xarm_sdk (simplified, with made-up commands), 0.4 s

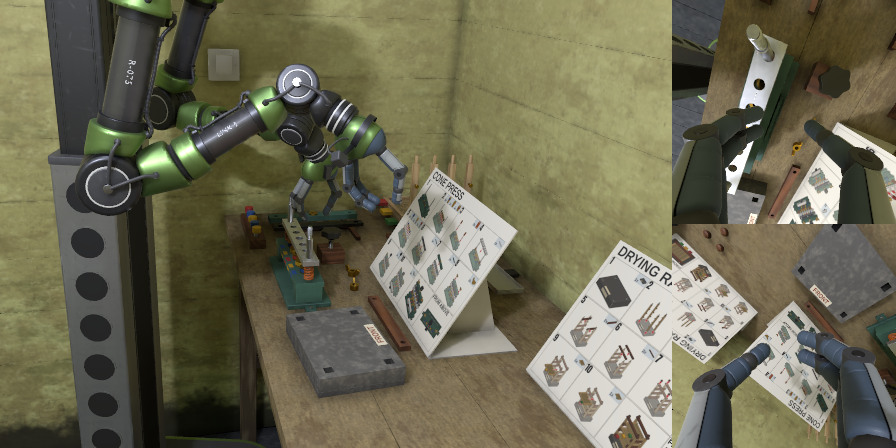R 432 -190 334, 42 4 -91, -82 43 -37, 29, tips 0 -24 146, 12 23 146, -12 23 146. L 302 201 161, -7 10 -99, 86 52 -1, 44, tips 0 31 146, 12 -30 146, -12 -30 147. Base. Camera 345 -1281 700, 1 93 -36, 100 1 5
right.set_servo_cartesian([432.0, -190.1, 334.1, -157.9, 12.2, -112.7])
right.set_gripper_position(199)
right.move_thumb(0.0, -23.9, 145.6)
right.move_index(11.5, 22.8, 146.5)
right.move_middle(-11.5, 22.5, 146.5)
left.set_servo_cartesian([302.5, 201.4, 161.5, -179.5, -7.2, 121.0])
left.set_gripper_position(300)
left.move_thumb(0.0, 31.3, 145.6)
left.move_index(11.5, -30.2, 146.3)
left.move_middle(-11.5, -30.3, 146.8)
base.move(0.0, 0.0, 0.0)

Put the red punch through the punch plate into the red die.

right.set_servo_cartesian([433.2, -190.4, 333.6, -158.0, 12.2, -112.7])
right.set_gripper_position(200)
right.move_thumb(0.0, -23.4, 145.4)
right.move_index(11.5, 22.3, 146.1)
right.move_middle(-11.5, 21.9, 145.9)
left.set_servo_cartesian([315.0, 332.1, 198.5, -178.6, -16.1, 152.2])
left.set_gripper_position(305)
left.move_thumb(0.0, 31.1, 145.5)
left.move_index(11.5, -30.5, 146.3)
left.move_middle(-11.5, -30.6, 146.7)
base.move(0.0, 0.1, 0.0)
